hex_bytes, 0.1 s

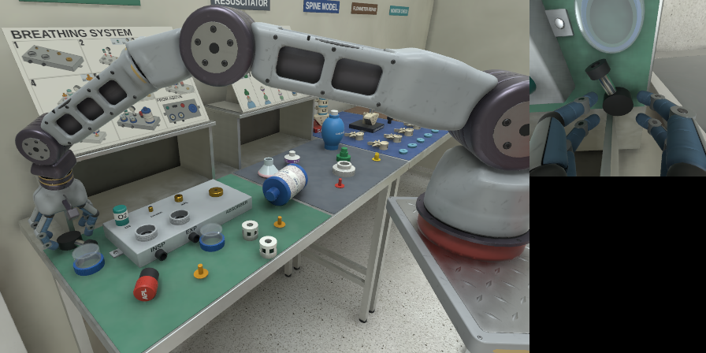R -451 432 630, -20 96 20, -71 0 -71, 54, tips 18 -35 147, 18 35 147, -18 35 147, -18 -36 147. Base. Camera 472, 0 42 91, 100 0 0

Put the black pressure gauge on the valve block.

80080484A800800800A5D800812800800800800800800800800800800800800800
